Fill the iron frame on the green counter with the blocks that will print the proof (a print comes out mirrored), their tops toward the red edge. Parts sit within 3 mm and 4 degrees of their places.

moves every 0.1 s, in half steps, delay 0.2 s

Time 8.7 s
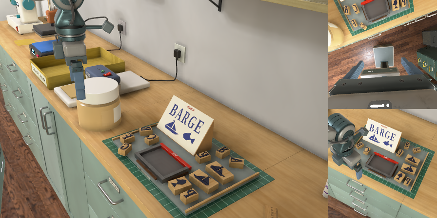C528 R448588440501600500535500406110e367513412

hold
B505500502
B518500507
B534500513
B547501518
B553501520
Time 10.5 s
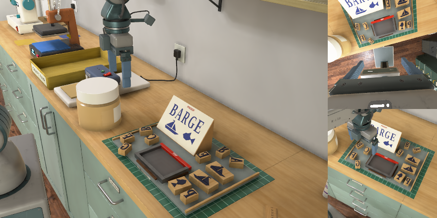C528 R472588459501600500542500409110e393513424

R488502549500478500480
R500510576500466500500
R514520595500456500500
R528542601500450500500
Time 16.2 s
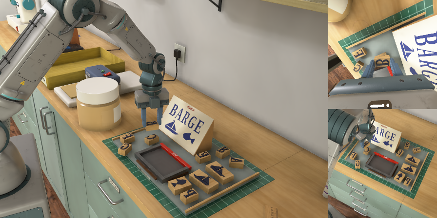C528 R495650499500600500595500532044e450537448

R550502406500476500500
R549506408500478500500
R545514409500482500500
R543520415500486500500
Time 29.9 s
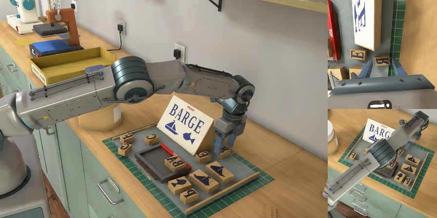C528 R555661480492599509573500568057e482581439

hold
R500500500
R500500500500500500481
hold
hold
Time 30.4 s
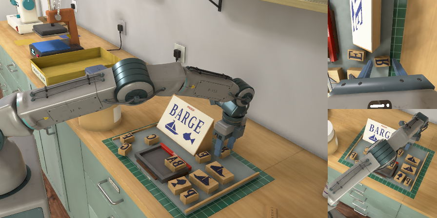C528 R555663480492599509573500568057e483582439

hold
hold
R500500500500500500493
R500500500500500500504
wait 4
R500494500
R500486500
R500466500
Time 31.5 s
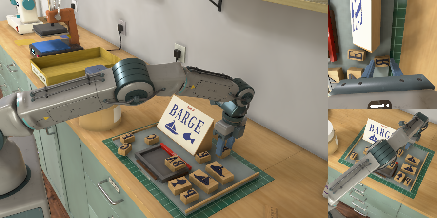C528 R555663480492599509573500568044e483583439

R498450500
R498446498500510500500
R494458496500522500500
R489474489500544500500
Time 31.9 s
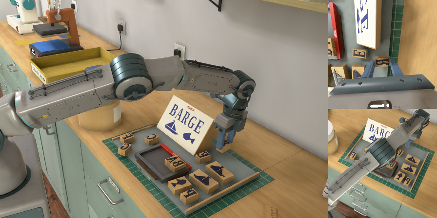C528 R555654480492599509575500566044e481578439

R479488484500564500500
R470496478500582500500
R462498471500592502500
R454500468500596502500
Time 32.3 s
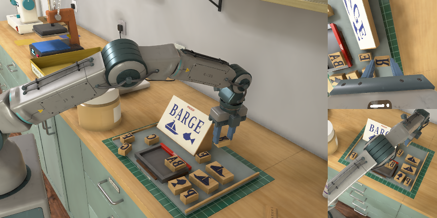C528 R552650478496599511593500536044e478570436

R448500470498596502500
R444500473498598502500
R442498475498598500500
R441498479500598500500
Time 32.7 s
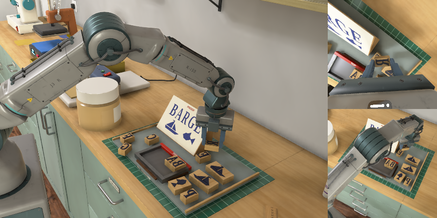C528 R540651471505599511591500459044e467550434

R439498485500596502500
R439500491498596502500
R438500495498598502500
R438500499498598500500
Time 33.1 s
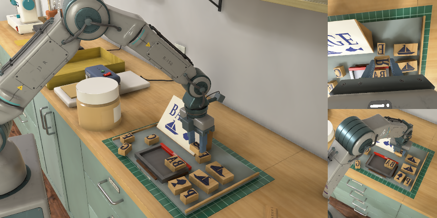C528 R529650467510599506551500414044e458541439

R438500503498598500500
R441500507500598500500
R447500510500596500500
R457502509500592502500
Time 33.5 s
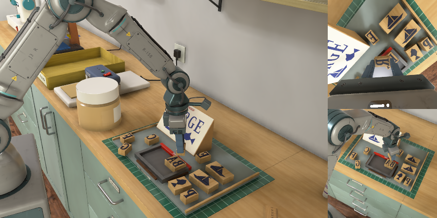C528 R515650468512599497473500404044e444534452

R467506509498582502500
R477512508498562500500
R486518505500542500500
R494516502500522500500
